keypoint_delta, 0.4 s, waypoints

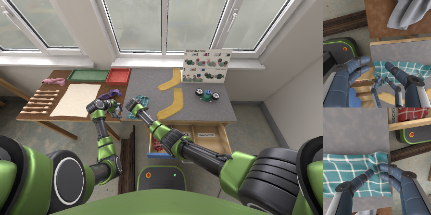R -183 823 459, -6 100 -4, -8 -5 -100, 14, tips 0 -16 145, 12 15 147, -12 14 147. L -320 774 442, 22 97 5, 19 -9 98, 33, tips 0 26 145, 12 -25 147, -12 -25 146. Base. Head 0 57. Camera 1601, 0 84 54, 100 0 0

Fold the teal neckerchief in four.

R501503501498500482501500508t500506500i500492500m500493500 L500500500499501495501500504t500500500i500500500m500500500 B500499500
